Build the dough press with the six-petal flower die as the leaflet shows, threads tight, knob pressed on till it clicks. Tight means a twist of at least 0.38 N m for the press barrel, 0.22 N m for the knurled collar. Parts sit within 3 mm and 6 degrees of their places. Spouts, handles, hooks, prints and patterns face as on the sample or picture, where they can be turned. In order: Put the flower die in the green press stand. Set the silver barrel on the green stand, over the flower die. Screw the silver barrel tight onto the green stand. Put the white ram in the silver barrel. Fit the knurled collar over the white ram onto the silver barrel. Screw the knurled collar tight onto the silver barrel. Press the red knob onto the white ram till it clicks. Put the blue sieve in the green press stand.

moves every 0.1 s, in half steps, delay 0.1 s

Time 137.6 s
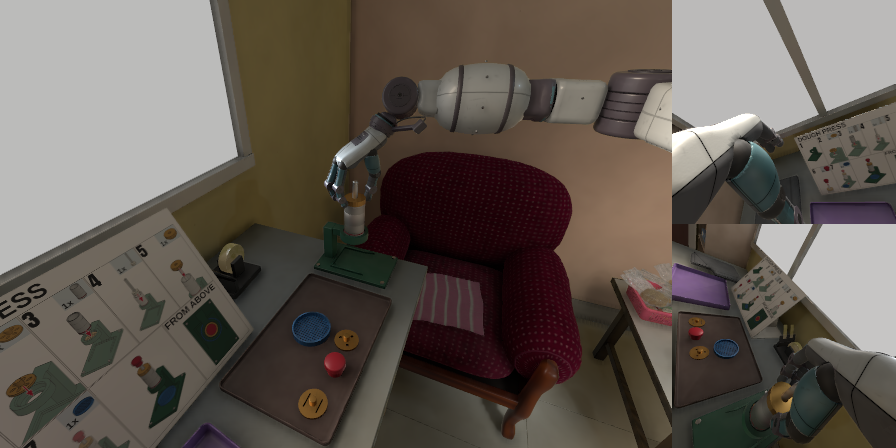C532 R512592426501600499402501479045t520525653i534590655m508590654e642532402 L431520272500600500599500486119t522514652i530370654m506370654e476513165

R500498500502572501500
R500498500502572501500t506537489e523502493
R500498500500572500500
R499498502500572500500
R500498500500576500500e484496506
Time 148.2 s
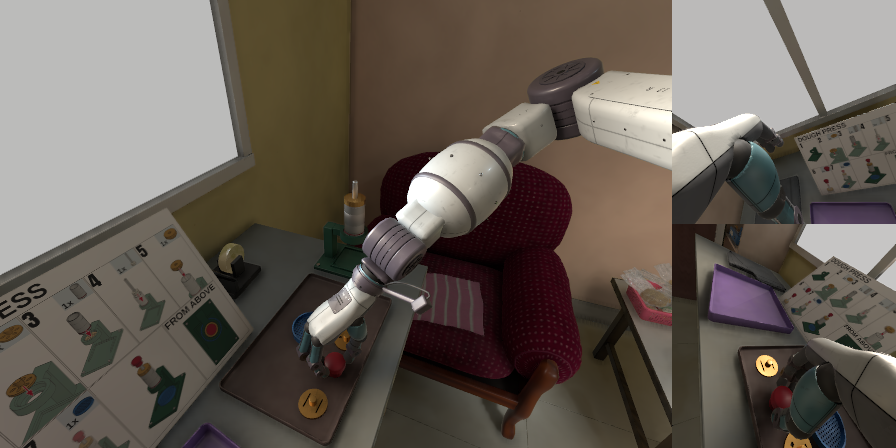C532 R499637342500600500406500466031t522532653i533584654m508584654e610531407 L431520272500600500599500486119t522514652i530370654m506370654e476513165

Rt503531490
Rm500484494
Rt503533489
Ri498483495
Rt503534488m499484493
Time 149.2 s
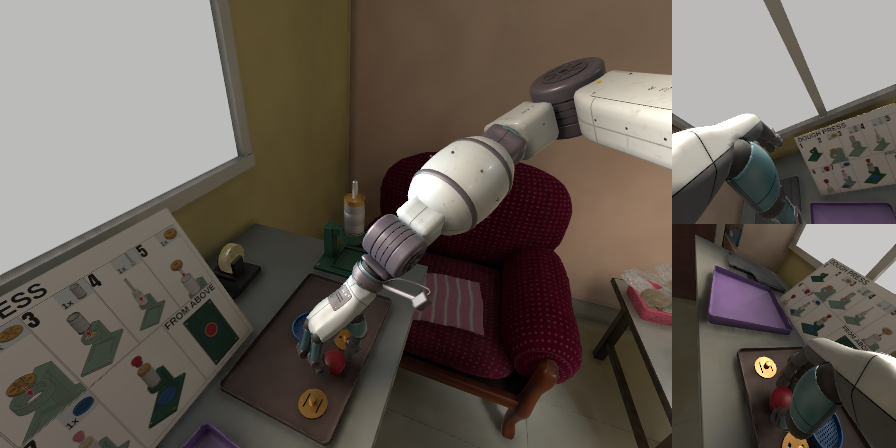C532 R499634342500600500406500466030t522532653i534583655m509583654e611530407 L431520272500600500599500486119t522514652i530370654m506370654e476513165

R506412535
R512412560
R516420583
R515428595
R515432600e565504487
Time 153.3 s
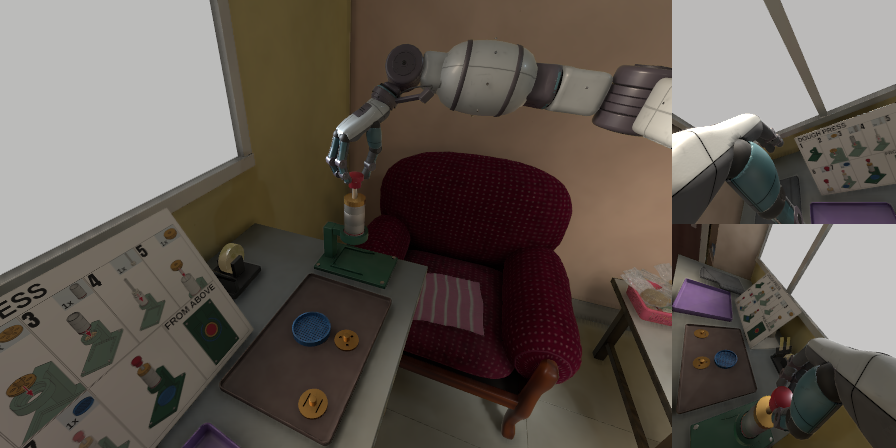C532 R512576426499600499406498466030t521532653i533583654m509583654e642530402 L431520272500600500599500486119t522514652i530370654m506370654e476514166

R499526502
R501532503
R501536503t504532489
Rt504534488i498483495
Rt504535488m499483493
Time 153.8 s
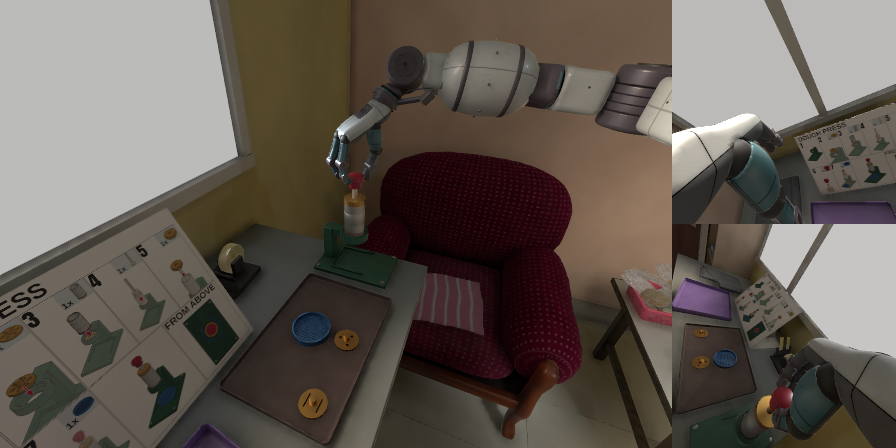C532 R512577426498600500406498466030t521532653i533582654m509583654e642530402 L431520272500600501599500486119t522514652i530370654m506370654e476514166

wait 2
R500520504
R500504504
R498486503e499504502
R499466502e499504502
R500450500e494500501
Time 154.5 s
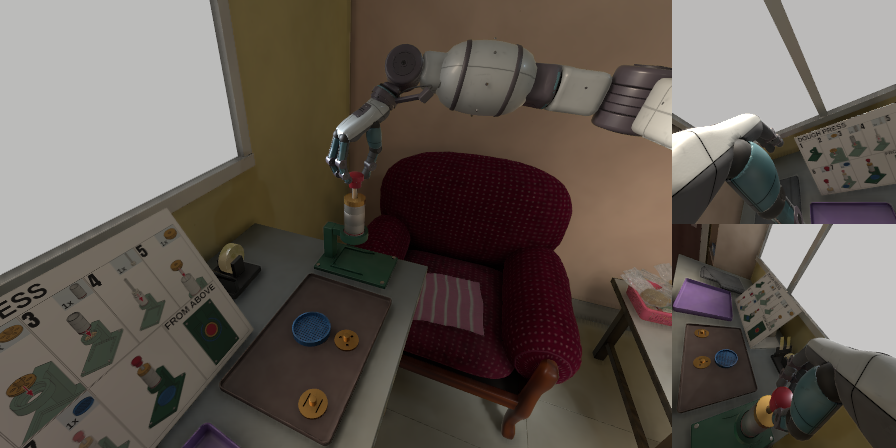C532 R511576426499600499406499466030t521532653i534582654m508582654e641530402 L431520273500600500599500486119t522514652i530370654m506370654e476514165

R501450498e496496500
R501468498e496498500
hold
hold
R499500502
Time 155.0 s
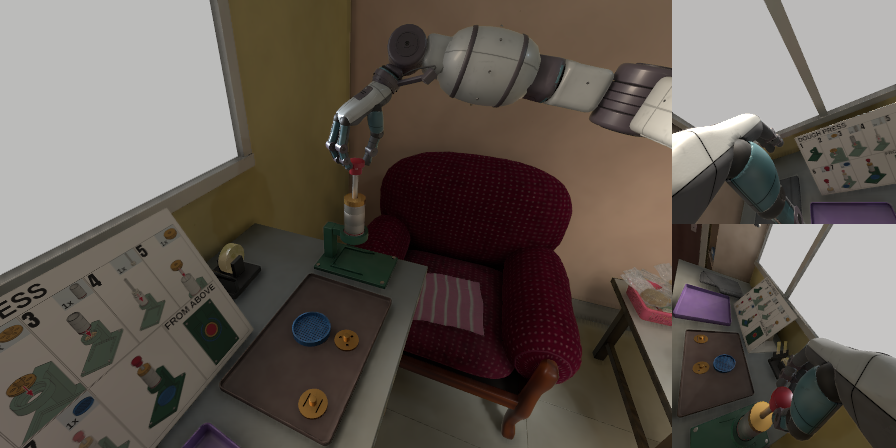C532 R512567426499600499406499466030t521532653i534582654m508583654e640530402 L431520272500600500599500486119t522514652i530370654m506370654e476514165

hold
hold
hold
hold
hold
R500512500
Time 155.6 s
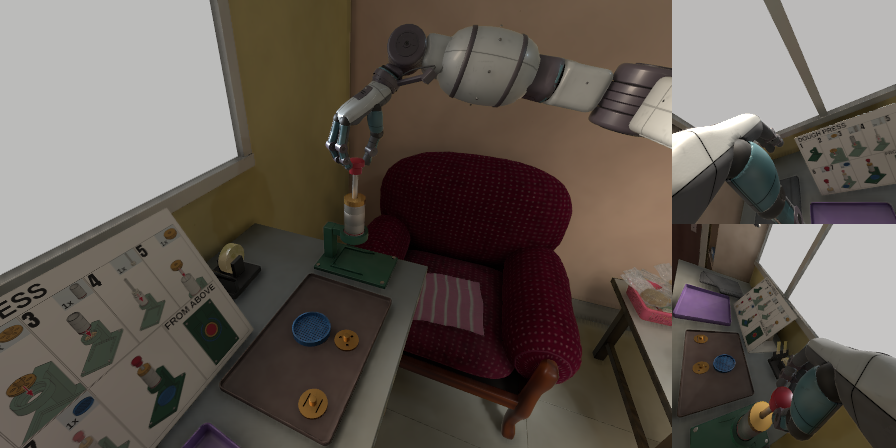C532 R512567426499600499406499466030t521532653i534582654m508583654e640530403 L431520272500600500599500486119t522514652i530370654m506370654e476514166

R500524500
R500536500
R500538500
R500532500
R500522500
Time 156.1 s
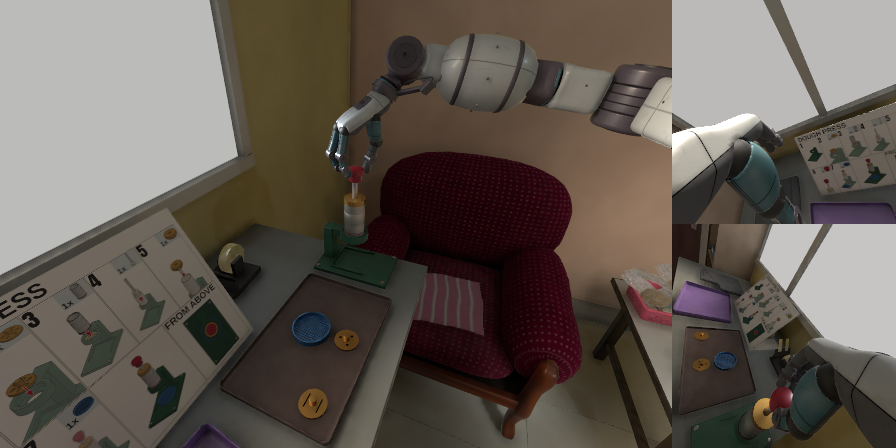C532 R512573426499600499406499466030t521532653i534582654m508583654e641530402 L431520272500600500599500486119t522514652i530370654m506370654e476514166

hold
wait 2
R500500500t503527492i498487496m500487495
Rt501509498i499496499m500496499
Rt500499500i500501500m500501500
hold
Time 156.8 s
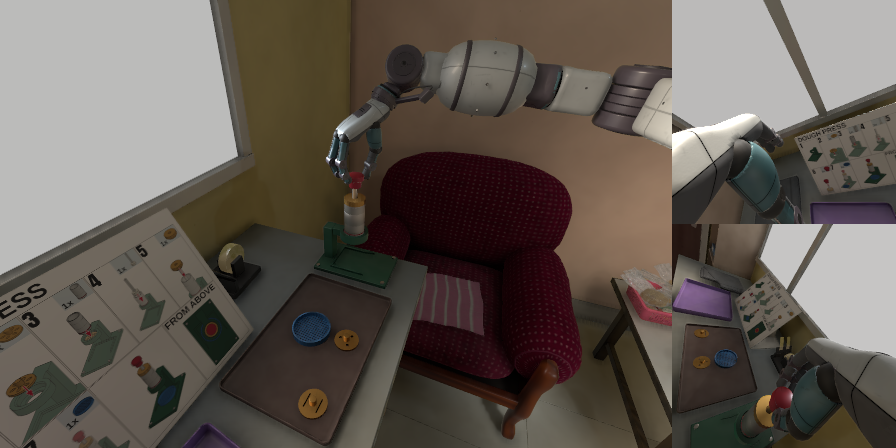C532 R512576426499600499406499466032t521531653i533584654m508584654e641530402 L431520272500600500599500486119t522514652i530370654m506370654e476514166

Ri500501500m500501500
Rt500500499
Rt500498500i500503500m500503500
Rt500493500i500507500m500507500
Rt500491501i500511500m501511500
Rt501494500i500507500m501507500
hold
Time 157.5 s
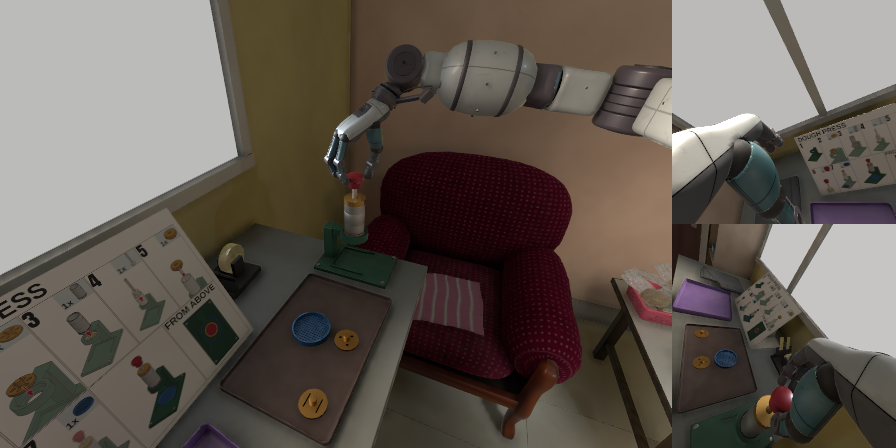C532 R512576426499600499406499466047t521524653i534591655m508591655e642530402 L431520272500600500599500486119t522514652i530370654m506370654e476514166

hold
hold
Rt500500501
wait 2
R500484500500498500500
R498468496500494500500
R491448480500486500500
R482448460500480500500t500499500i500501500m500501500
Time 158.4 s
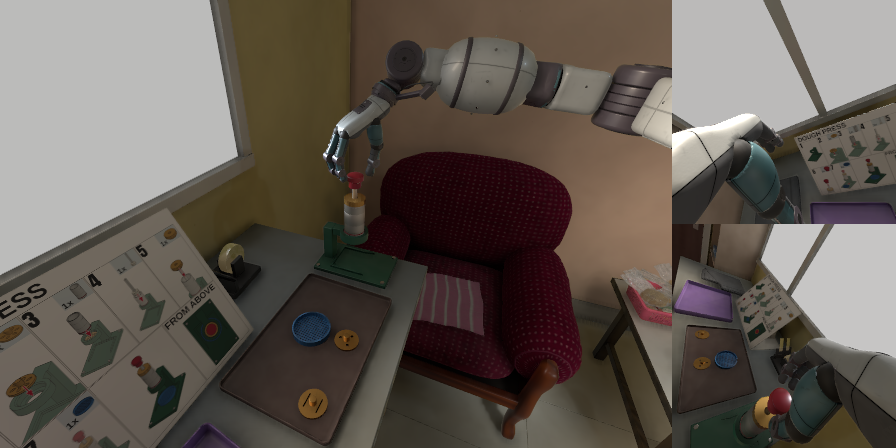C532 R512573426499600499406498465052t521522654i534595655m509595654e641530402 L431520273500600500599500486119t522514652i530370654m506370654e476514166

R469478433501476498500t500495500i500505500m500505500
R459520412501476498500t500492500i500508500m500508500
R453548402499478497500t500489500i500510500m500511500
R453554402498480499500t500488500i500511500m500511500
R455554403500480500500t500488500i500511500m500511500
